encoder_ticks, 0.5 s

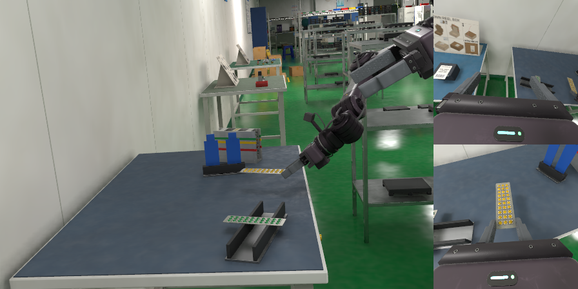R joints 51 64 -87 124 -11 -79 -67, 494 -251 90, 73 -32 -60, -40 -92 0, 42. L joints -35 72 76 141 -71 -5 -61, 452 318 401, 85 -18 -49, -18 -98 6, 110. Torso joints 731. Base. Camera 693 1102 502, 0 -97 -23, -100 2 -8
2623,2778,1062,3463,1924,1151,1288,42,1649,2868,2916,3656,1241,1996,1352,110,731,0,0,2048

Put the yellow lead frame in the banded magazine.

2623,3062,990,3482,2096,1394,1180,32,1648,2869,2914,3656,1242,1994,1351,110,732,0,0,2048
